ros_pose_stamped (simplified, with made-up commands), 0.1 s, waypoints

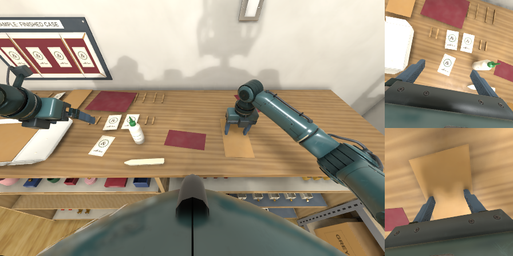R 512 -188 14, 2 0 -100, -3 -100 0, 70. L 422 375 175, 51 1 -86, 1 -100 -1, 110. Base. Head 0 48. Camera 107 0 487, 67 0 -74, 0 -100 0
right_pose: {position: {x: 0.5122, y: -0.1880, z: 0.0139}, orientation: {x: -1.000, y: 0.015, z: -0.010, w: 0.000}}
right_gripper: {position: 0.0699}
left_pose: {position: {x: 0.4223, y: 0.3748, z: 0.1746}, orientation: {x: -0.965, y: -0.003, z: -0.263, w: 0.005}}
left_gripper: {position: 0.1100}
base: {forward: 0.0000, left: 0.0000, turn_left: 0.000}
head: {pan: 0.001, tilt: 0.837}

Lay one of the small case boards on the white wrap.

right_pose: {position: {x: 0.4730, y: -0.1720, z: 0.0079}, orientation: {x: -1.000, y: 0.019, z: -0.010, w: 0.006}}
right_gripper: {position: 0.0700}
left_pose: {position: {x: 0.4227, y: 0.3747, z: 0.1746}, orientation: {x: -0.965, y: -0.003, z: -0.262, w: 0.005}}
base: {forward: 0.0000, left: 0.0009, turn_left: 0.000}
head: {pan: -0.001, tilt: 0.837}
